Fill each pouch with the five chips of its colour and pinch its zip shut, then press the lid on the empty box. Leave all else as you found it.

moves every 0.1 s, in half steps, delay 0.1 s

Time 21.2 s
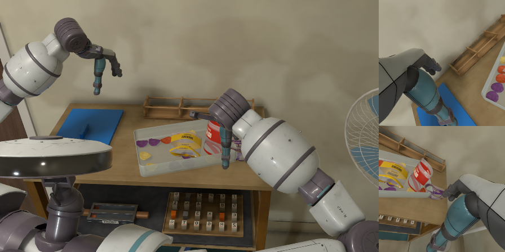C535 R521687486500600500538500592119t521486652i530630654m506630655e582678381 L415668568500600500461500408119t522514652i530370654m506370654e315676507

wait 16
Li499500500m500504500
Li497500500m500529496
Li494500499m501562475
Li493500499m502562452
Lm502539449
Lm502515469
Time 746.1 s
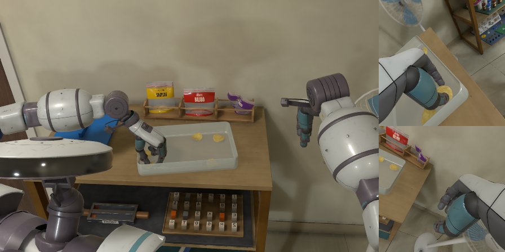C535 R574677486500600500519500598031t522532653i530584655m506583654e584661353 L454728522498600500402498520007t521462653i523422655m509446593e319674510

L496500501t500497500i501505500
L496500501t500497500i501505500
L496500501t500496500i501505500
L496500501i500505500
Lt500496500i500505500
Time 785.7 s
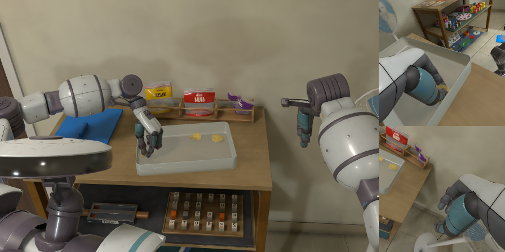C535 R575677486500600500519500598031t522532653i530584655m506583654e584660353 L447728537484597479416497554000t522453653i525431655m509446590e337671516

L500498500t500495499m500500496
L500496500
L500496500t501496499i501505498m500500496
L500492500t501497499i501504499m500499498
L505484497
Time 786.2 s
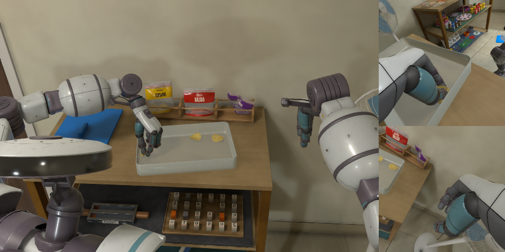C535 R574677486500600500519500598031t522532653i530584655m506583654e584660353 L447727537484597479416498554000t522452653i525433655m509446584e337671516

L510474494m500499501
L510454494i500503499
L507434498e502466499
L502420499e504458499
L500418498e506460499
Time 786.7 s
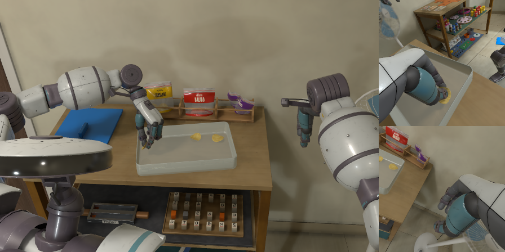C535 R575677486500600500519500598031t522532653i530584655m506583654e584660353 L449715536484597479416498554000t522452653i525434655m509445585e338667516

L500448500
L500482502
L500500502
hold
L500498502500498500500
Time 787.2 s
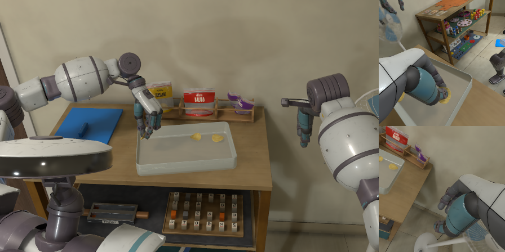C535 R574677486500600500519500598031t522532653i530584655m506583654e584660353 L449706536484597479416498554000t522452653i525434655m509445585e338661515

L501494515502488499500
L499490531505476497500
L498486541507468496500
L500484543510464494500
L500484543510464494500e464484487
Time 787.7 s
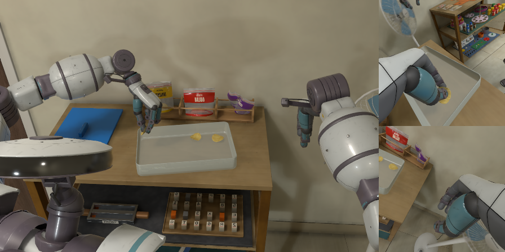C535 R574677486500600500519500598031t522532653i530584655m506583654e584660353 L449704543490598480407498537000t522452653i525434655m509445585e335661514

L500486543510464494500
L502486544512462495500t501496499
L500486543512462495500i501504499m500500499
L500484543510464494500t501495499
L500484543510464494500m500500498e478482490
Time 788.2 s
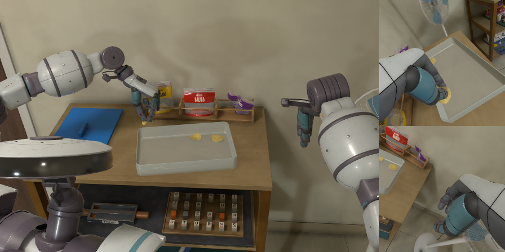C535 R574677486500600500519500598031t522532653i530584655m506583654e584660353 L450700555500599487400500503000t522452653i525434655m509445584e327657512

L502486542510464494500e480478489
L502486542512464495500e484474490
L500486543511462497500
L500484543510462494500
L502486542510464494500
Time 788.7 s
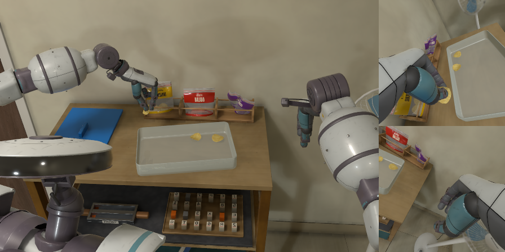C535 R575677486500600500519500598031t522532653i530584655m506583654e584660353 L450695567507600497405506470000t522452653i525434655m509445583e323651509

L502486544512464495500
L502486542511464497500
L502486542511464497500e505470495
L504486542511462497500e511468497
L502486542512462495500e511470497
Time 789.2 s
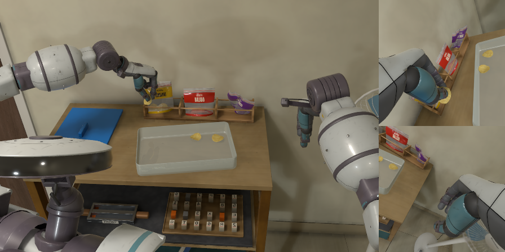C535 R574677486500600500519500598031t522532653i530584655m506583654e584660353 L451691580511599508421513441000t522452653i525434655m509445583e322646507

L501488537512464495500
L503488532511464497500
L504492526509462496500
L504492526509462496500
L503492532511462497500e528484505
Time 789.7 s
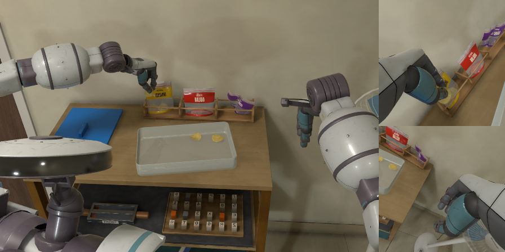C535 R574677486500600500519500598031t522532653i530584655m506583654e584660353 L451688589511597520446522419000t522452653i525434655m509445583e326640507

L504490542511464497500e539482508
L505486565511464497500e552488513
L506484584511462498500e568492517
L507486588511462498500e576498518
L507490580511462497500e576500517
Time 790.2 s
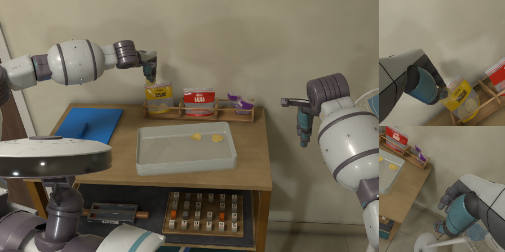C535 R574677486500600500519500598031t522532653i530584655m506583654e584660353 L452684606506595531477531408000t522452653i525434655m509445583e338637510

L507498565511464497500e571502513
L504508550509468498500e563508511
L502528533506480499500e543516510
L502546519e520522509
L500554508t502496499e506524508
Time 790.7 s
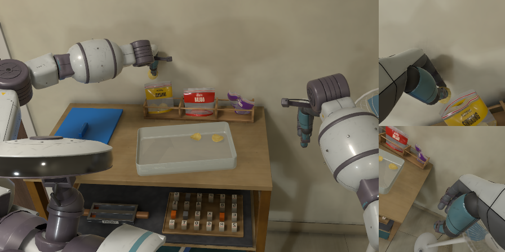C535 R575677486500600500519500598031t522532653i530584655m506583654e584660353 L453688621500593537502537407000t522452653i525434655m509445583e355640514

L498548501t501497499i500503499e499522506
L498528500m500500501e498508501
Lm500500502e500500500
L502500499
hold
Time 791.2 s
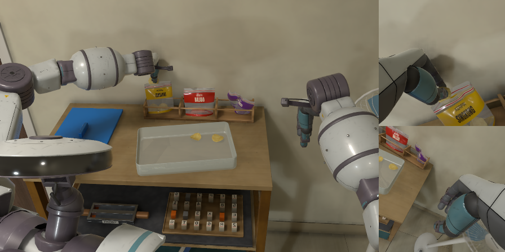C535 R574677486500600500519500598031t522532653i530584655m506583654e584660353 L453695621499593538502538407000t522452653i525434655m509445584e355642515

hold
hold
Lt500498500i500501500
Lt500501500i500501500
Li500499500
hold
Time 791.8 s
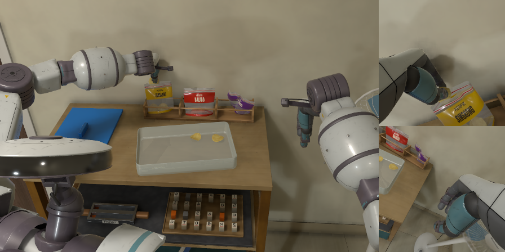C535 R574677486500600500519500598031t522532653i530584655m506583654e584660353 L453695621499593538502538407000t522453653i525433655m509445585e355642515

Lt501501500i500498500
hold
Lt500505500i499495500
Lt499508500i499491500m500500504
Lt499511500i498488500m500501506
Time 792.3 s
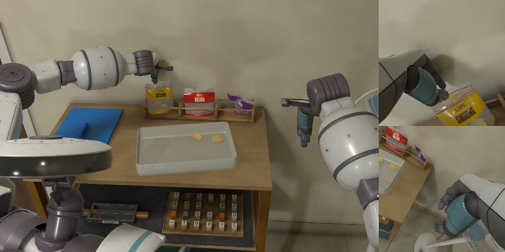C535 R574677486500600500519500598031t522532653i530584655m506583654e584660353 L453695621499593538502538407000t522456653i524429655m509445585e355642515

Lt499508500i499491500m500500503
Lt500504500m500500503
Lt500501500m500500503
hold
hold
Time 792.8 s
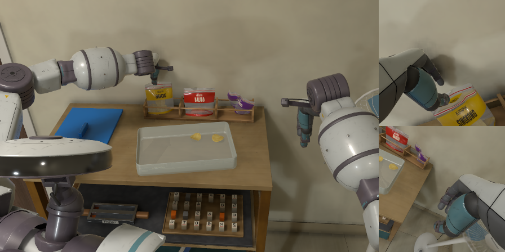C535 R574677486500600500519500598031t522532653i530584655m506583654e584660353 L453695621499593538502538407013t521465653i523419655m509446592e355642515

hold
hold
hold
hold
L503486497500502500500
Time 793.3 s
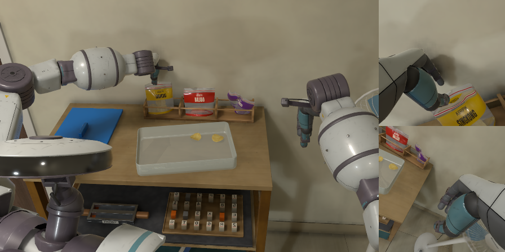C535 R574677486500600500519500598031t522532653i530584655m506583654e584660353 L453695621499593538502538407013t521465653i523419655m509446592e355642515

L508462492500504500500
L515456479500512502500
L525472465501524506500
L539494452500532508500e481486493
L552504437500536508500e487486495
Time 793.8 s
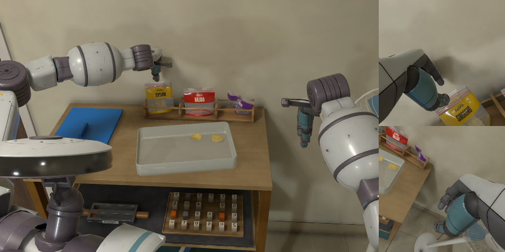C535 R575677486500600500519500598031t522532653i530584655m506583654e584660353 L458687615501593538489538408013t521465653i523419655m509446592e353639514

L552508439500536508500
L535506459500536508500
L524512469498536510500
L529516464498536508500e484504498
L538520454500536508500e494498499
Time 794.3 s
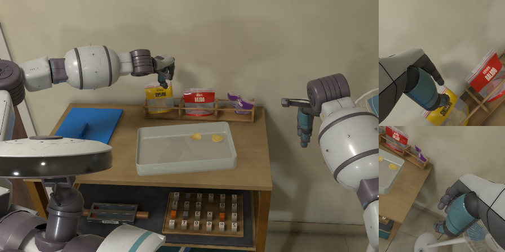C535 R574677486500600500519500598031t522532653i530584655m506583654e584660353 L469690602505593537456535418013t521465653i523419655m509446592e348638513

L541520450500536508500e494500499
L541518450498536508500e500500500
L541520450498536508500e502502500
L540520452500536508500e508502502
L540522452498536508500e512502503
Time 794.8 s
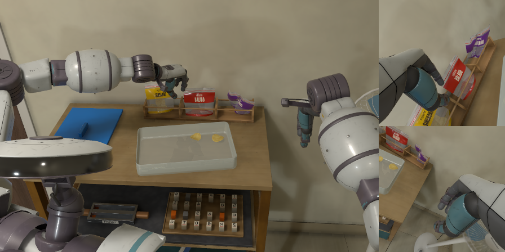C535 R574677486500600500519500598031t522532653i530584655m506583654e584660353 L480695589510593535428531437013t521465653i523419655m509446592e348638513

L543520451498536508500e514498501
L543520451498538508500
L538520454500538510500
L532516461500536510500
L526514469498536508500
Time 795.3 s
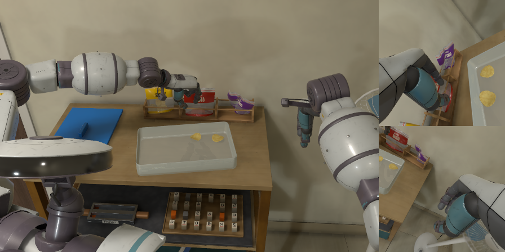C535 R575677486500600500519500598031t522532653i530584655m506583654e584660353 L492701575512594531408522469013t521465653i523419655m509446592e353639514

L518512478498536508500
L520524476498532508500
L529548466499524506500e526532511
L531568464499516504500e527528509
L520574476500510502500e516534510
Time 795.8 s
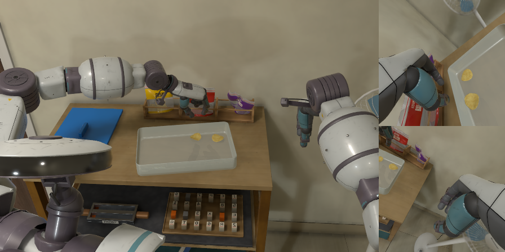C535 R574677486500600500519500598031t522532653i530584655m506583654e584660353 L498709567514595527402517492013t521465653i523419655m509446592e357647516

L509560490500506502500e509532506
L500530498e501516502
L500504500500502500500e498502500
Le500500500
hold
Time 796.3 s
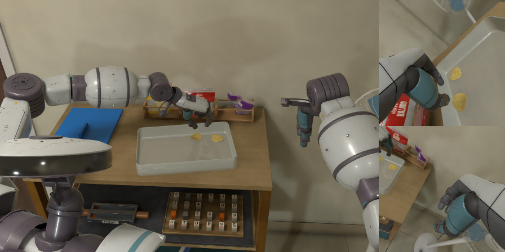C535 R574677486500600500519500598031t522532653i530584655m506583654e584660353 L500719565514595526401516496013t521465653i523419655m509446592e360652517

hold
L506524499
L513546497
L511548497
L505532497
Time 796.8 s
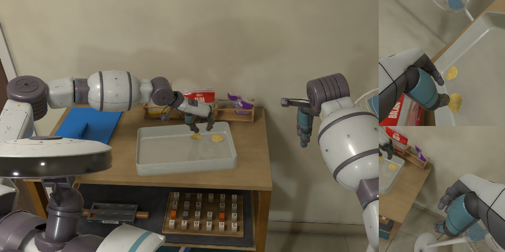C535 R574677486500600500519500598031t522532653i530584655m506583654e584660353 L501725564514596526401515496013t521465653i523419655m509446592e361655518

L494514490e492494498
L486504482
L482504481
L482504479
L482504481
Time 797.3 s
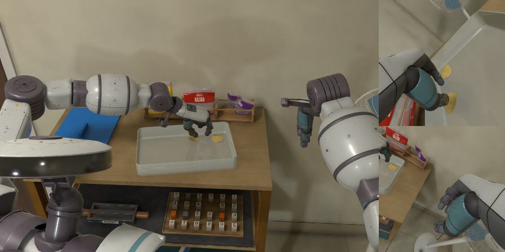C535 R574677486500600500519500598031t522532653i530584655m506583654e584660353 L499727561514595526401516496012t520464653i523419655m509446592e359654518

L484504482t502502501
L489504487
L495498497t502503501
L500476500e497484497
L500452500t502503500e495474495
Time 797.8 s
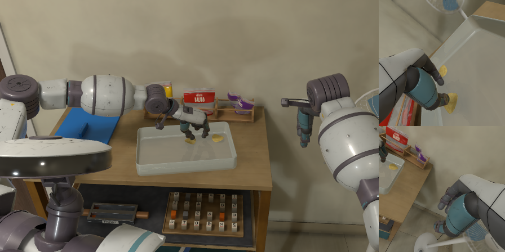C535 R574677486500600500519500598031t522532653i530584655m506583654e584660353 L496727558514595526401515496013t522465654i523419655m509446592e355653517

L500456500t500501500
Lt499499500
hold
hold
L496500499499488506500
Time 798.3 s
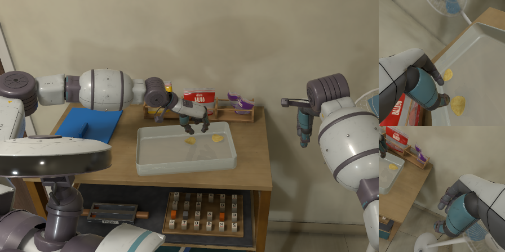C535 R574677486500600500519500598031t522532653i530584655m506583654e584660352 L496720558514595526401515496013t522466654i523419655m509446592e355650517

L492498498497476512500
L491494496497468514500
L488496497496466516500e534446488
L488496499496466516500
L488498499496466517500
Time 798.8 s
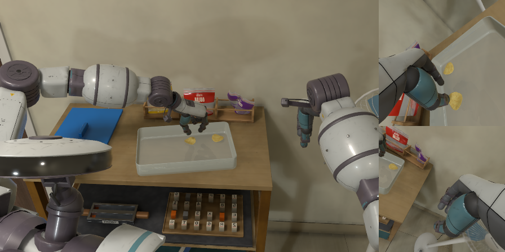C535 R574677486500600500519500598031t522532653i530584655m506583654e584660353 L493720557497597524404504472013t521465654i523419655m509446592e360640515

L490496500496468516500
L492498498499474512500
L494500499500486508500
hold
hold
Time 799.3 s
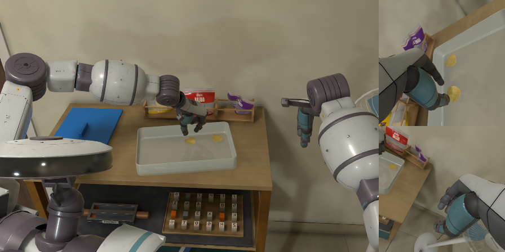C535 R575677486500600500519500598031t522532653i530584655m506583654e584660353 L490720557483596520412494452013t521465654i523419655m509446592e368633513

L502524500500500500500
L504546499e513516505
L504550499
L504532501
L500516500
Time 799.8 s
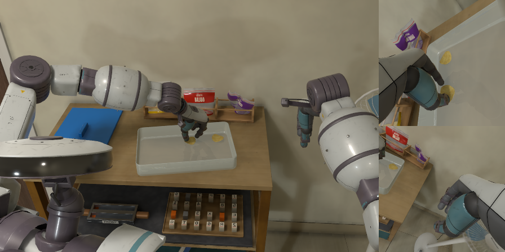C535 R575677486500600500519500598031t522532653i530584655m506583654e584660353 L491728557482596520412494452013t521465654i523419655m509446592e370636514

L499506498
hold
hold
L496504499500500498500t500497500i500502500
L495502497503500495500t500494500i501505500
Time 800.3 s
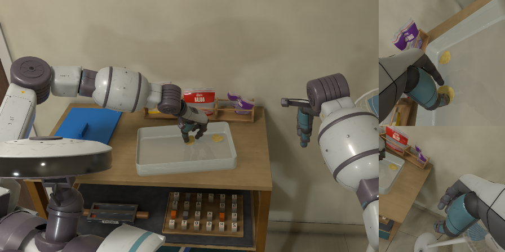C535 R574677486500600500519500598031t522532653i530584655m506583654e584660353 L491728557483596520412495452013t521465654i523419655m509446592e370637514

L493502496503500495500t500494500
L493500496t500494500i501506500
Lt500494500i500505500
L497502497t500494500i500505500
L497502497t500494500i500501500
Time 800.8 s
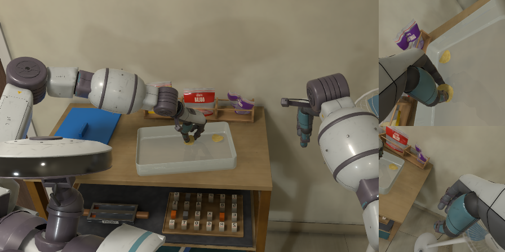C535 R574677486500600500519500598031t522532653i530584655m506583654e584660353 L490728556486597522412498452000t521456654i524426655m509446592e367637514

L494500499t500494500
L494500499t500498499i500503499
L496500499t501496498i501507498m500500498
L498500500i501508498m500501496
L498498500i501505499
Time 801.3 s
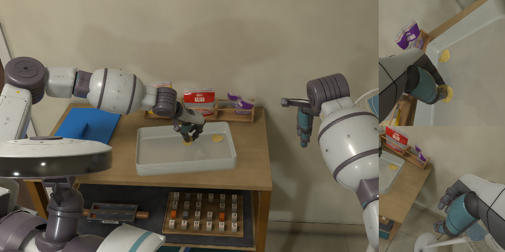C535 R574677486500600500519500598031t522532653i530584655m506583654e584660353 L489728556486597522412498452000t521451653i524429655m509446591e365637514

L500496500i500502500m500500496
L500496500
L500494500m500499497
L500492500
L505484503i500502499e505490497
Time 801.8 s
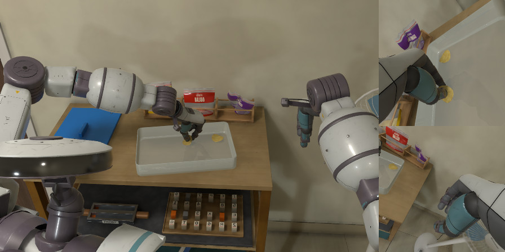C535 R574677486500600500519500598031t522532653i530584655m506583654e584660353 L488727555486597522412498452000t521450652i524430655m509446585e365636514

L509474506e507486496
L509454504e504478493
L506436501e498470489
L504418501e495462486
L500416500e493464486
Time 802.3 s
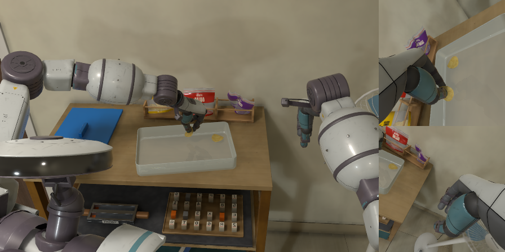C535 R575677486500600500519500598031t522532653i530584655m506583654e584660353 L490715557486597522412498452000t522450652i524431654m509445585e366632512

L500446500
L500484500
hold
hold
L497522495
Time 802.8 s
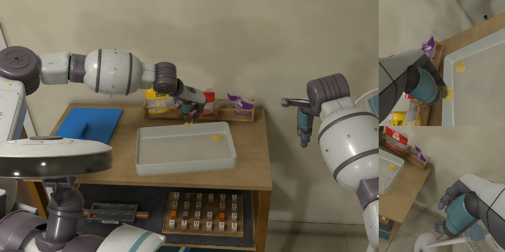C535 R575677486500600500519500598031t522532653i530584655m506583654e584660353 L490706557486597522412498452000t522450652i524431654m509445585e365627510

L494544490
L494558490e500520508
L494558490e501516506
L494554490e502518507
L496546491e501518506
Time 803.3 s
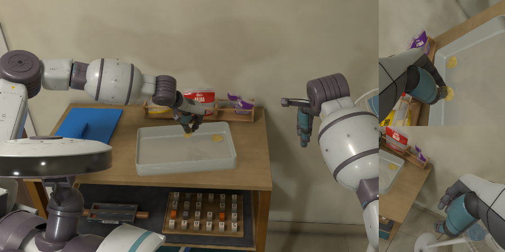C535 R574677486500600500519500598031t522532653i530584655m506583654e584660353 L489718554486597522412498452000t522450652i524431654m509445585e365630512

L498528493
hold
hold
hold
hold
Lt500499500
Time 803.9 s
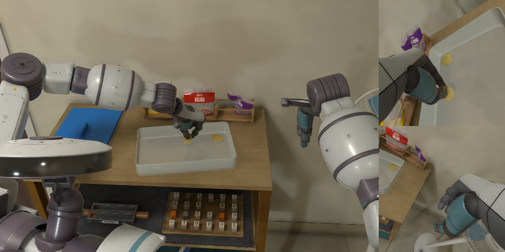C535 R574677486500600500519500598031t522532653i530584655m506583654e584660353 L489723553486597522412498452000t522450652i524431654m509445585e365633513

Li500501500
Lt500501500i500499500
hold
Lt500501500i500499500
Lt500502500i500498500
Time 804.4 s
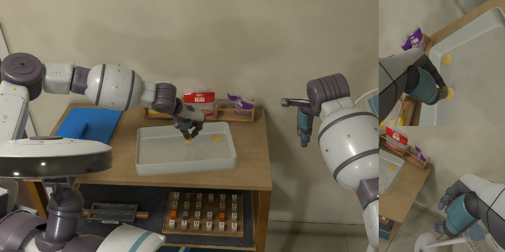C535 R574677486500600500519500598031t522532653i530584655m506583654e584660353 L489723553486597522412498452000t521451653i524430654m509445585e365633513

Lt500503500i499497500
Lt500509500i499493500m500500502
Lt500512500i499490500m500501504
Li499493500m500500506
Lm500501504
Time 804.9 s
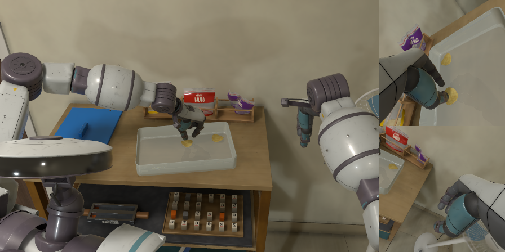C535 R574677486500600500519500598031t522532653i530584655m506583654e584660353 L489723553486597522412498452009t521463653i523420654m509446589e365633513

Lt500503501m500500503
hold
hold
L500496500m499499501
L500476500
L500458500
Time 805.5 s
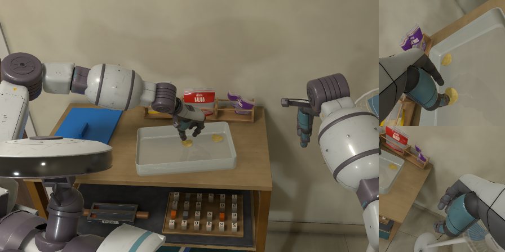C535 R575677486500600500519500598031t522532653i530584655m506583654e584660353 L489722553486597522412498452013t521466654i523419654m508446592e365633513

L500466500
hold
hold
hold
L500500500
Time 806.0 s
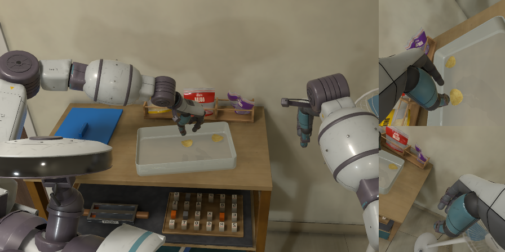C535 R574677486500600500519500598031t522532653i530584655m506583654e584660353 L489717553486597522412498452013t521466654i523419654m508446593e364631512

hold
L499498498
hold
hold
hold
L495502505490502498500
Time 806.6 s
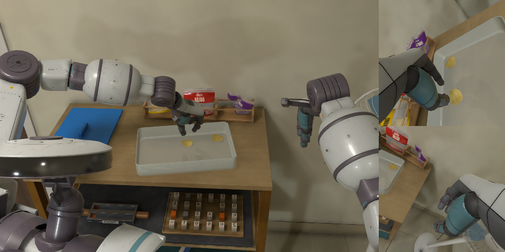C535 R574677486500600500519500598031t522532653i530584655m506583654e584660353 L488716553486597522412498452013t521466654i523419654m508446593e363631512

L492506508481506493500e480522507
L487510511475506492500e473532510
L486512513473506491500e474542512
L489510512475506492500e479542511
L492508508481506493500
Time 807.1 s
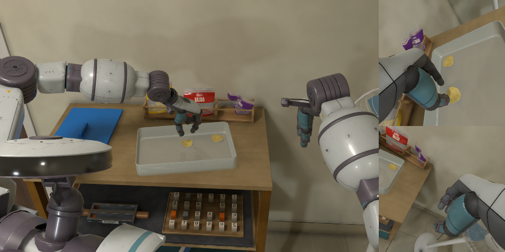C535 R574677486500600500519500598031t522532653i530584655m506583654e584660353 L486718554491599506410495456013t521466654i523419654m508446593e358637514

L497502505489504495500
L500500502
hold
hold
hold
